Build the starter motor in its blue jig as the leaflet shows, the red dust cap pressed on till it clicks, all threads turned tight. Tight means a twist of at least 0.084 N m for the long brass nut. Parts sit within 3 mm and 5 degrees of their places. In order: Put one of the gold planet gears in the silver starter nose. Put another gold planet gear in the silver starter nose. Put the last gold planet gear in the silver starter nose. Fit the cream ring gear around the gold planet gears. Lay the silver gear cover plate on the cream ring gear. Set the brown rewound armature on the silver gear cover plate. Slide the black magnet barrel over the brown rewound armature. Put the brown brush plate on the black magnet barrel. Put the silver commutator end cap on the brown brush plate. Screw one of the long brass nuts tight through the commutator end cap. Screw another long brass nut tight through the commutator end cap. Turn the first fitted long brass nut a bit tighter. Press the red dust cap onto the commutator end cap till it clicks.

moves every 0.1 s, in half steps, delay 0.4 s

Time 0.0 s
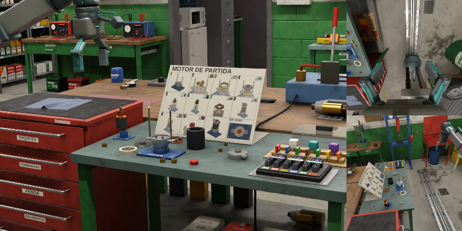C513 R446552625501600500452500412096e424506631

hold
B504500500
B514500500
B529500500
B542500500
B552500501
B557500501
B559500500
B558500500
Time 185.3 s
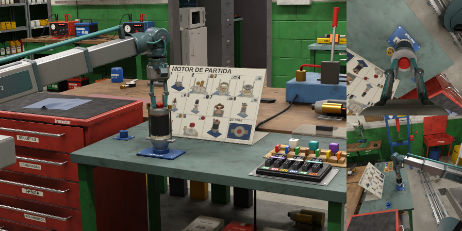C513 R485602750500600500404500472029e465549736

R488422494
R476402485500500500540
R455400471500500500540
R439412460500500500540
R439434460500500500540
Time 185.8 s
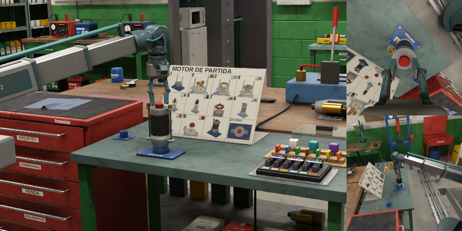C513 R485598750500600500404500472038e465546736

R449452467500500500540
R471472479500500500538
hold
hold
R500500500
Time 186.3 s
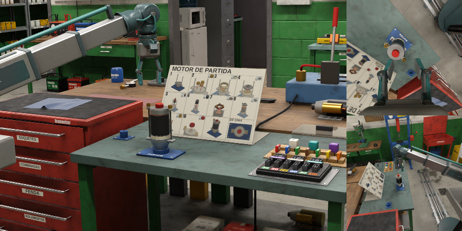C513 R477580744500600500404500472058e456530731

hold
hold
hold
hold
hold
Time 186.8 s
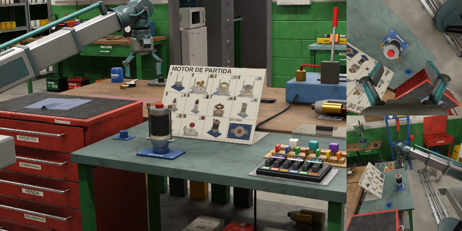C513 R473576741500600500404500472096e453527728

hold
hold
hold
hold
hold
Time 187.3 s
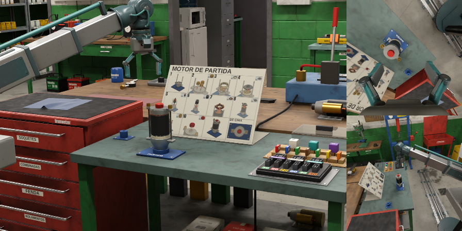C513 R473576741500600500404500472096e453527728

done
